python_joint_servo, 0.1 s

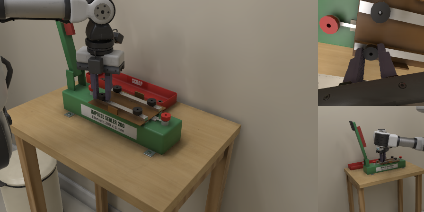R joints -70 101 90 111 80 86 -56, 687 114 95, -1 0 -100, 26 -96 0, 23. Torso joints 590. Base. Camera 76 -327 487, 79 36 -49, 43 -90 5
arm.servo_j([-1.226, 1.765, 1.576, 1.939, 1.388, 1.501, -0.971])
arm.gripper.move(0.023)
torso.move(0.590)
base.move(0.000, 0.000, 0.000)

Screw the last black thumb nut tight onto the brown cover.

arm.servo_j([-1.226, 1.741, 1.560, 1.940, 1.408, 1.526, -0.515])
arm.gripper.move(0.000)
